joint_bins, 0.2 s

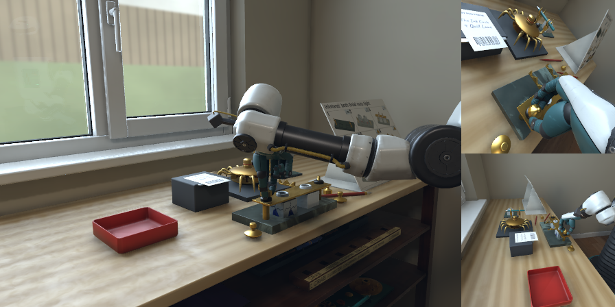R joints 42 -6 64 -43 -102 86, 565 -286 86, 1 0 -100, -4 -100 0, 18, tips 13 29 123, 23 63 125, 7 62 124, -10 40 63, -21 39 57. Torso joints 318. Base. Camera 384 495 317, 32 -93 -18, -95 -32 -2

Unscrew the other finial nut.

128 128 128 128 128 128 8 128 129 128 128 127 128 128 128 128 128 128 127 128 129 127 128 128 128 128
